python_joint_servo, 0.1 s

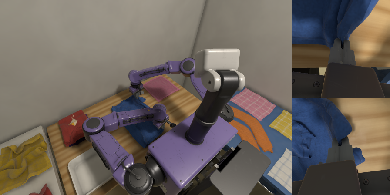R joints 116 12 49 75 -35 -81 67, 582 -88 88, 4 -7 -100, 7 -100 7, 4. L joints 91 14 81 122 -76 -81 137, 288 -89 52, 2 -26 -97, 7 -96 26, 4. Torso joints 643. Base. Camera -39 302 865, 54 -42 -73, -60 -80 1
right.servo_j([2.027, 0.206, 0.863, 1.304, -0.608, -1.422, 1.173])
right.gripper.move(0.004)
left.servo_j([1.595, 0.247, 1.417, 2.130, -1.333, -1.411, 2.391])
left.gripper.move(0.004)
torso.move(0.643)
base.move(0.000, 0.000, 0.000)

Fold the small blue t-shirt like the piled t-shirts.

right.servo_j([2.030, 0.139, 0.882, 1.273, -0.603, -1.453, 1.229])
right.gripper.move(0.003)
left.servo_j([1.568, 0.333, 1.427, 2.200, -1.405, -1.354, 2.367])
left.gripper.move(0.000)
